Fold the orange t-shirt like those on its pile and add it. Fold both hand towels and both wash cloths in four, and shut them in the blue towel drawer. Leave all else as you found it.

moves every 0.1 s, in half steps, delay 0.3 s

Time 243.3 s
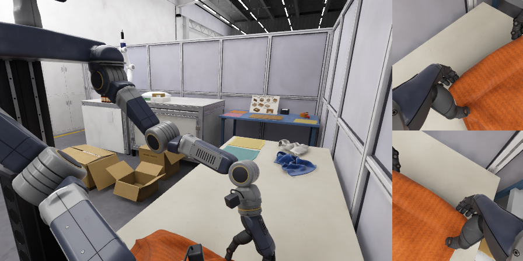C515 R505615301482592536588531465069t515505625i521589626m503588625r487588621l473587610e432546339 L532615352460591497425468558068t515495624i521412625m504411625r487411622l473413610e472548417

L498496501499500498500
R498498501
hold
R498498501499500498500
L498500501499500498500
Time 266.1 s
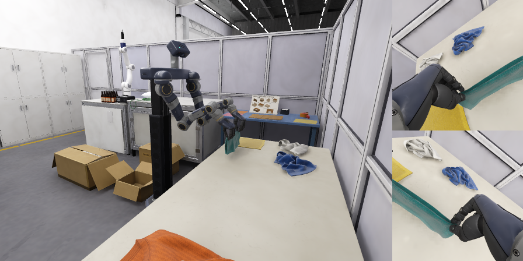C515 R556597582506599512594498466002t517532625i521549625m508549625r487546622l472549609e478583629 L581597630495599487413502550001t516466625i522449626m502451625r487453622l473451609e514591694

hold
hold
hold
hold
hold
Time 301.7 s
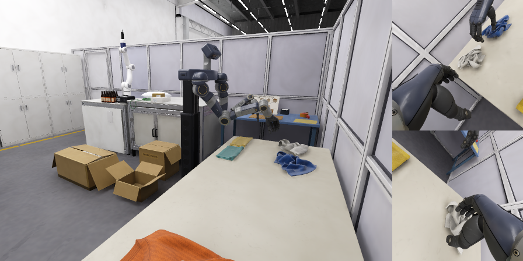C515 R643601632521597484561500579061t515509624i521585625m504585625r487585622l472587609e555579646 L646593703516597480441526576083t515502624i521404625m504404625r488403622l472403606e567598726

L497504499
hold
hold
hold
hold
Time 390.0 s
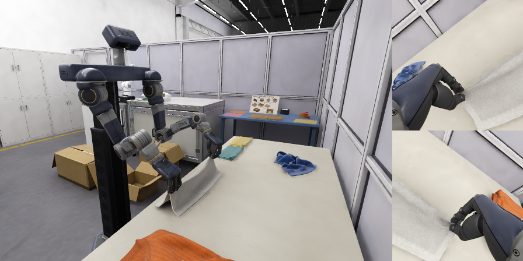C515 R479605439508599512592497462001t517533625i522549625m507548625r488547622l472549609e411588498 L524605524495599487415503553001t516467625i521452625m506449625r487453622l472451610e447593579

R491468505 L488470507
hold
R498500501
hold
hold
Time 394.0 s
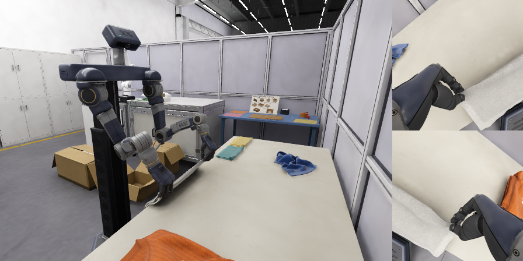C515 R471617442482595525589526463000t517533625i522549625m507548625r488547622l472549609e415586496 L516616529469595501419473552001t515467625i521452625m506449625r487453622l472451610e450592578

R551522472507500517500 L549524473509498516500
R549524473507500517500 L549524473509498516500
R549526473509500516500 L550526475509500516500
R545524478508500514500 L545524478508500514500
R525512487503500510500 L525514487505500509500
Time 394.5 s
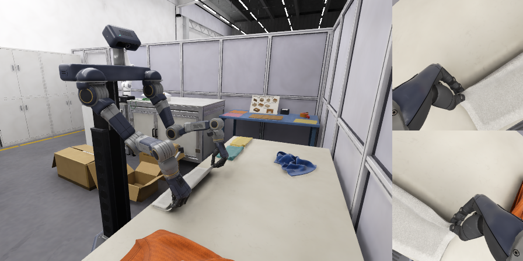C515 R485623434467588533583544467000t517533625i522549625m507548625r488547622l472549609e432574484 L530623522454588508425456549001t515467625i521452625m506449625r487453622l472451610e469583569

hold
hold
R496498505
hold
hold
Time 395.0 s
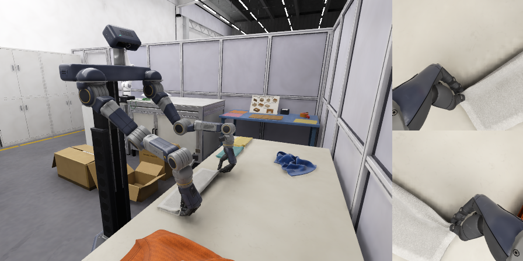C515 R491626431460584536580551468000t517533625i522549625m507548625r488547622l472549609e437567475 L536626518447584512428449547001t515467625i521452625m506449625r487453622l472451610e478575565

R500500500 L500500500
R498500501
L499500503
hold
hold
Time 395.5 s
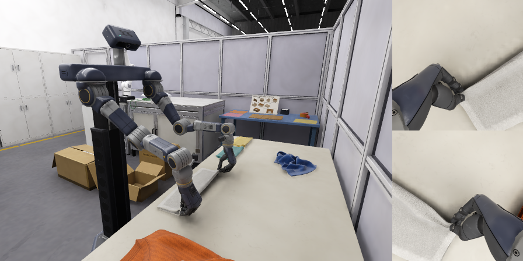C515 R491627431460584536580551468000t517533625i522549625m507548625r488547622l472549609e437567475 L536626518448584512428449547001t515467625i521452625m506449625r487453622l472451610e478575564

Rt503539481 L498498501t505460481
Rt502534485i497484492m498495496r499503500l500503501 Lt504466485i498516492m498507496r500497500l499497500
R498498501t500514495i499504500m497509500r499511501l498513502 Lt501486495i500498499m498493500r499486502l498487501
Rt498491500i500518502m498523502r499521501l499524501 L498496501t500510499i500479501m498479500r499476501l499475501
Rt498482500i500525500m498522501r500522500l501525499 Lt500518500i499476500m500482500r499475501
Rt498477500i499523498m499517499r501515499 L498498501t500522501i499479499m500484500r501485499l501487499
R498498501t500488500i499513498m499510499r501509499l502508499 Lt500511500i500488499m500491500r501492498l502492499
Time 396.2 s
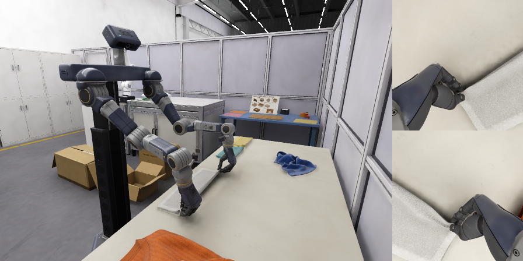C515 R491627431460584536580551468002t516536624i522553626m505553625r487554622l471557610e437567475 L536627519448584512428449547003t515464624i521447626m504445625r487445623l470443610e478575565

Rt500497500i499504500m500505500r501506499 Lt500503500i500496500l502495499
Rr500504500 Lt500499500m500498500
hold
hold
hold
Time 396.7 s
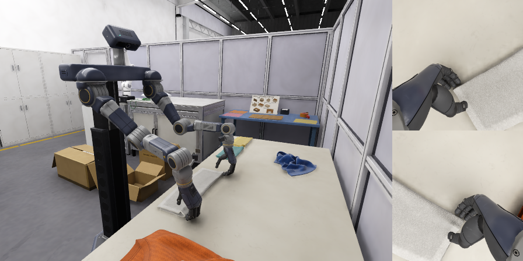C515 R491627431460584536580551468045t515517624i521577625m504576625r488576622l473579609e437567475 L536626519448584512428449547044t515483624i521423625m504424625r487423621l472422610e478575564

R498498501
L498496501
R498496501
hold
R500498500 L500498500
R500498500
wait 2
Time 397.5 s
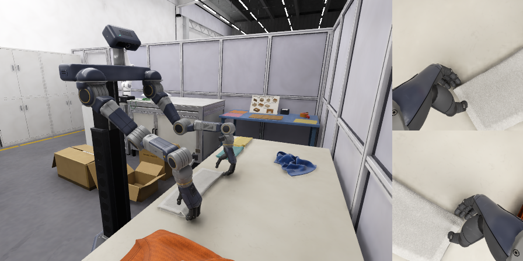C515 R491626431460584536580551468045t515517624i521576626m504576625r487577622l473579609e437566475 L537626518448584512428449547044t515483624i521424625m504424625r487423621l473422609e478574564

R498496501 L498496501
hold
L500496500
R498498501
hold
hold
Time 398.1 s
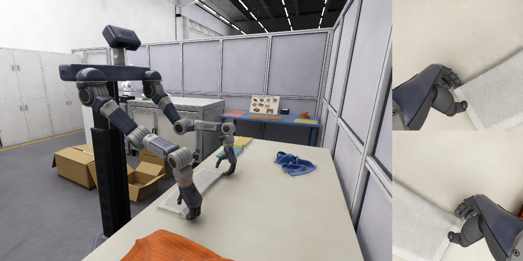C515 R491626431460584536580551468045t515517624i521576626m504576625r487577622l473579609e437566475 L537626518448584512428449547044t515483624i521424625m504424625r487423621l473422609e478574564

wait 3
R496496502 L496496500
hold
L496498502
hold
hold
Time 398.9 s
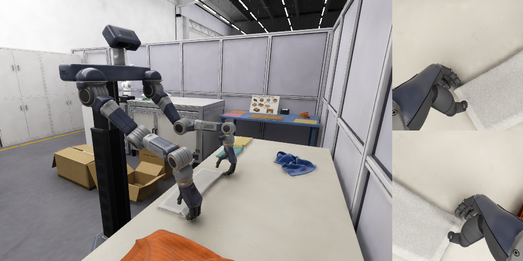C515 R491626431460584536580551468045t515517624i521576626m504576625r487577622l473579609e437566475 L537625518448584512428449547044t515483624i521424625m504424625r487423621l473422609e478574564

R510474485496500493500 L518474499497500495500
R521450471495500487500 L536450499493500488500
R510436472492500481500 L528438510490500482500
R485436481489500479500 L505438522489500479500
R465434490487500475500 L491434534487500475500
R453434493487500475500e483528536 L482434542487500475500
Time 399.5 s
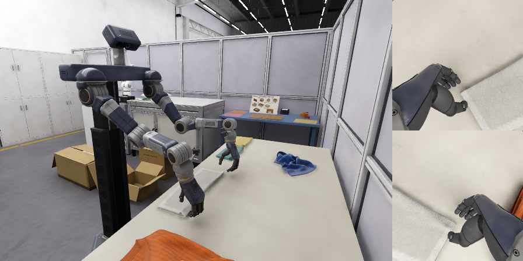C515 R495617426468589533584543467045t515517624i521576626m504576625r487577622l473579609e438565474 L543617518454589508424457549044t515483624i521424625m504424625r487423621l473422609e480573565

R450442495487500475500e481526533 L475442543487500475500
R449452498489500476500e479528528 L471450543487500475500
R446460502490500478500 L467458540489500479500
R444462505490500481500 L463462541490500481500
R439466510490500481500 L458464543490500481500
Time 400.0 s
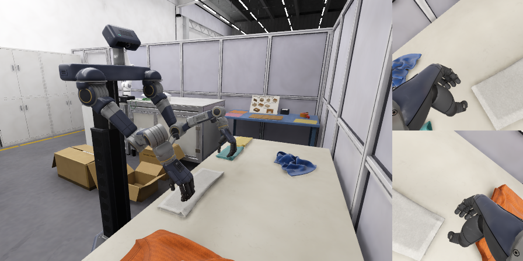C515 R484601423490597521591517462045t515517624i521576626m504576625r487577622l473579609e433573484 L539601529477597496417483553044t515482624i521424625m504424625r487423621l473422609e468584573

R433468516491500480500 L450468545490500481500
R429472520491500480500 L443472547491502480500
R426478522491500480500 L439476547490502481500
R422484524491498480500e440534528 L435482549490500481500
R426488527490498482500e434532529 L434488547490500481500
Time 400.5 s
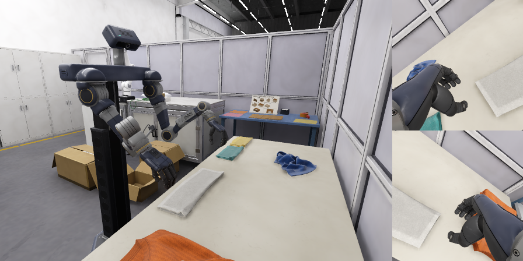C515 R468592426510599510592495461045t515517624i521576626m504576625r487577622l473579609e422583491 L527592540497599487416505554044t515482624i521424625m504424625r487423621l473422609e452592580

R452492517494500489500e455520518 L458492527
R483498507e487506505 L485498510498500496500
R500502500502500499500e503500501
hold
hold
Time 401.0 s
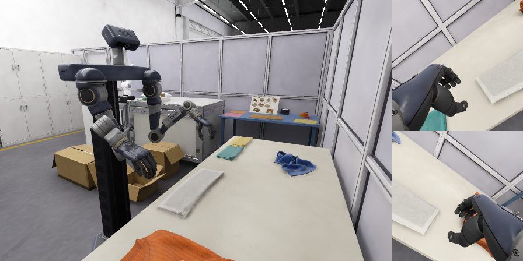C515 R454589431523597504591480463045t515517624i521576626m504576625r487577622l473579609e409589496 L515589549510597479417520553044t515483624i521424625m504424625r487423621l473422609e433595584

hold
R496498502 B497505500
B492513500
B487522500
B482530500
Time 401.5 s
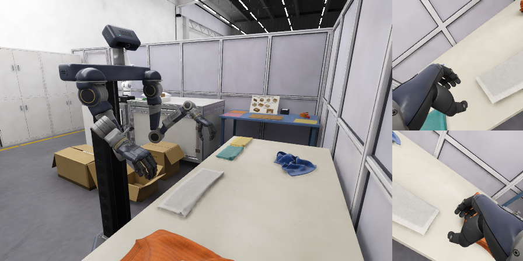C515 R454590431523597504591480463045t515517624i521576626m504576625r487577622l473579609e409589497 L516589549510597480417520553044t515483624i521424625m504424625r487423621l473422609e433595585

B477537500
B473544500
B470549500
B468553500
B467556500
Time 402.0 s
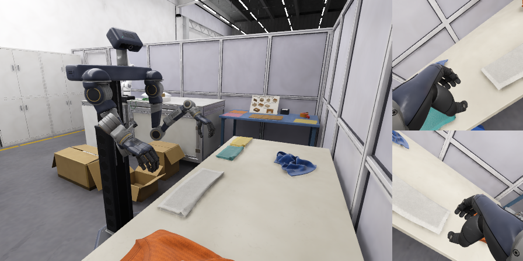C515 R453589452523597504591480463045t515517624i521576626m504576625r487577622l473579609e408589518 L515589570510597480417519553044t515483624i521424625m504424625r487423621l473422609e432595605

B466558500
B465557500
B466555500
L497498499 B468552500
B471548500
